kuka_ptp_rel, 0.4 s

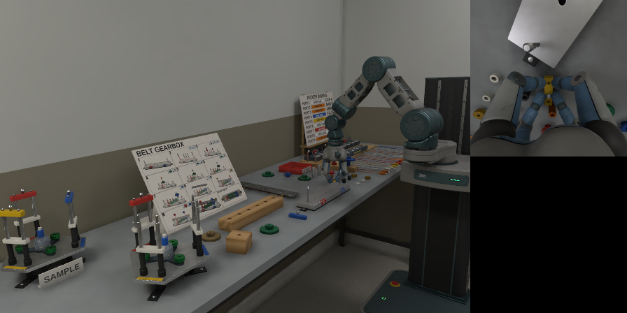R joints 6 91 33 113 0 34 3, 179 -376 19, 0 0 -100, -19 -98 0, 22, tips 0 -20 156, 21 0 156, 0 20 156, -21 0 156. Torso joints 585. Base. Camera 1647 355 492, -72 -65 -22, -66 75 -4

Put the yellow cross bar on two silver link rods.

PTP_REL {A1 0.08, A2 -0.06, A3 -4.58, A4 0.11, A5 -0.01, A6 4.47, A7 0.00}
GRIP(6.9)
